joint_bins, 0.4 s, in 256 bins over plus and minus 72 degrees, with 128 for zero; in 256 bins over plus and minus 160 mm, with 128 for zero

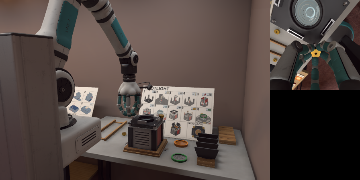R joints 10 13 122 0 44 -169, 484 -74 989, 0 0 -100, -93 36 0, 21, tips 0 -15 145, 17 -5 146, 12 16 146, -12 16 146, -16 -5 146. Torso joints 703. Base. Camera -399 -443 1262, 92 36 -17, 36 -93 -1

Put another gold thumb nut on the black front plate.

128 132 128 128 124 128 9 128 128 128 128 128 128 128 128 127 129 127 127 127 128 129 128 128 128 128
